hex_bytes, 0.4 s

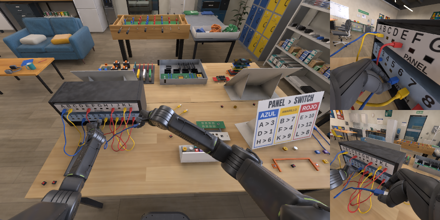R -127 510 365, -53 84 -11, -20 1 98, 3, tips 13 27 104, 13 48 105, 5 38 53, -8 36 47, -18 35 43. L -410 656 481, 11 58 81, 99 0 -14, 0, tips 12 -31 104, 14 -46 105, 5 -37 53, -8 -36 48, -19 -35 43. Base. Head 0 48. Camera 742, 0 75 67, 100 0 0

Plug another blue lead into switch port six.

85CA3F8189678385F6FFF8008008008008008008008008008008008008008008007FB807748800800800D6F7F08DA8227E672C81C80080083880180F8357FE8118287FD7FF803800800
